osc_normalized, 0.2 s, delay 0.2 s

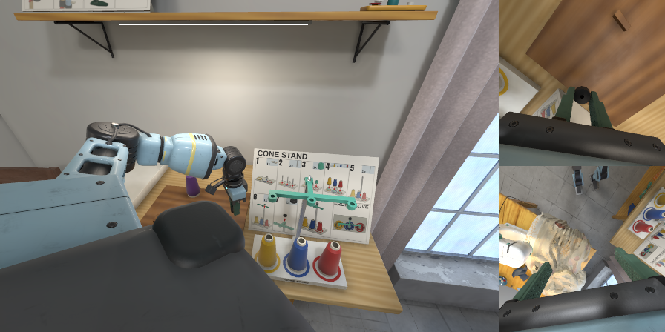R 401 -159 498, 0 0 -100, 0 100 0, 110. L 384 533 79, 0 0 -100, 25 97 0, 26. Base. Head 53 34. Camera 98 70 637, 50 66 -56, 80 -61 0

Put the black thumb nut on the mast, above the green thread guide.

[0.000, 0.000, 0.000, 0.000, 0.000, 0.000, -1.00, 0.034, -0.078, 0.137, 0.000, -0.008, 0.226, 1.00, 0.000, 0.000, 0.000, 0.000, 0.000]
